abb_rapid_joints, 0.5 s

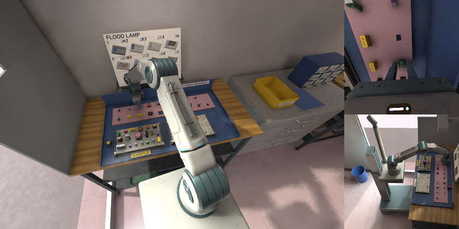R joints -4 57 15 73 -16 52 -62, 671 145 841, -1 0 -100, 100 -9 -1, 25. Torso joints 524. Base. Head -18 51. Camera -4 127 1530, 60 -19 -78, -31 -95 0
MoveAbsJ [-4.5,56.8,15.5,73.4,-16.0,52.5,-61.5], vmax, fine, tool0;
g_MoveTo 24.8;
Set_torso [524.2];
Set_base [0.0,0.0,0.0];
Set_head [-17.9,51.0];

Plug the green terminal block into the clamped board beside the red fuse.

MoveAbsJ [-4.5,57.2,15.4,73.3,-16.1,52.2,-61.5], vmax, fine, tool0;
g_MoveTo 0.0;
Set_base [-0.1,0.0,0.0];
Set_head [-17.7,51.0];
